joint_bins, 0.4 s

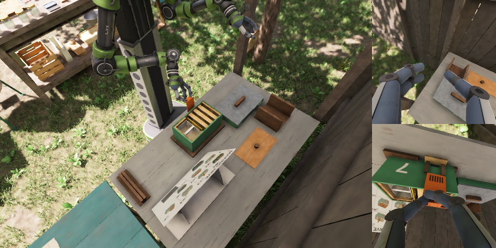R joints -51 -33 115 -54 -101 -30, 313 -185 179, 58 -9 -81, -1 99 -12, 5, tips 0 -17 144, 12 -10 141, -12 21 147. L joints 0 -20 138 32 -61 83, 505 201 406, 79 21 -57, 26 -97 0, 39, tips 0 29 146, 12 -28 147, -12 -28 146. Torso joints 831. Base. Camera 742 -803 1090, -32 44 -84, 86 51 -6

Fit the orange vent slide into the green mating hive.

148 133 118 120 150 118 0 128 128 128 128 128 128 128 128 128 128 128 128 128 128 128 80 128 128 128 128 128 128 128 128 128 128 128 128 128
